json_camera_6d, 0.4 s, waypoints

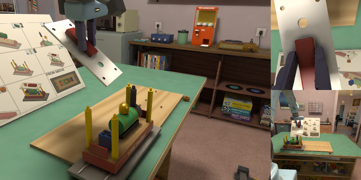R -113 -100 436, -5 88 48, -36 43 -82, 27. Camera 295, 4 -93 -36
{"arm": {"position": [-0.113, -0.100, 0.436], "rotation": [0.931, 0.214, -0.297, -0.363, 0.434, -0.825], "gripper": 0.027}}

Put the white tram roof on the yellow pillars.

{"arm": {"position": [-0.087, -0.101, 0.413], "rotation": [0.996, -0.080, 0.045, 0.084, 0.582, -0.809], "gripper": 0.016}}
